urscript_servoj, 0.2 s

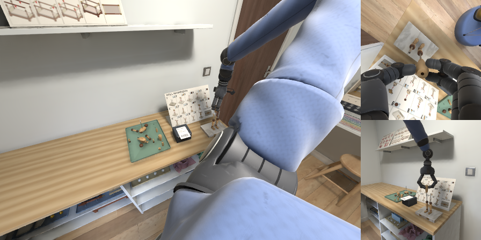R joints 18 133 -60 115 -40 26 1, 285 -833 223, 1 4 -100, -9 100 4, 16, tips 0 -20 158, 15 18 160, -15 19 160. Torso joints 720. Base. Head -56 40. Camera 99 -80 725, 43 -63 -64, -83 -56 0
servoj([0.3071, 2.3246, -1.0525, 2.0047, -0.7044, 0.4454, 0.0229])
rq_move(227)
set_thumb([0.000, -0.020, 0.158])
set_index([0.015, 0.018, 0.160])
set_middle([-0.015, 0.019, 0.160])
set_torso([0.720])
set_base([0.000, 0.000, 0.0000])
set_head([-0.9806, 0.6952])

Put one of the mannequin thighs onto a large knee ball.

servoj([0.3061, 2.3194, -1.0536, 2.0031, -0.7033, 0.4408, 0.0233])
rq_move(252)
set_thumb([0.000, -0.017, 0.157])
set_index([0.015, 0.015, 0.159])
set_middle([-0.015, 0.016, 0.158])
set_base([0.000, 0.000, -0.0001])
set_head([-0.9783, 0.6954])
